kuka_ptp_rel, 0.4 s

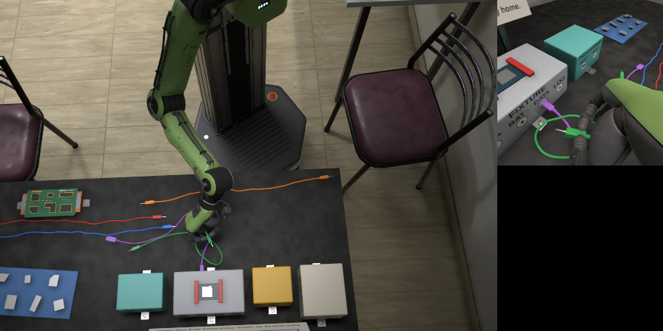R joints 3 32 92 -84 117, 469 -452 73, 43 6 -90, -26 -95 -19, 0, tips 18 35 106, 20 55 108, 6 46 62, -10 44 56. Torso joints 755. Base. Camera 824 -518 1471, -32 20 -93, 56 83 -2

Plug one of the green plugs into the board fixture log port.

PTP_REL {A1 2.70, A2 1.60, A3 -11.81, A4 3.94, A5 11.37}
GRIP(0.0)
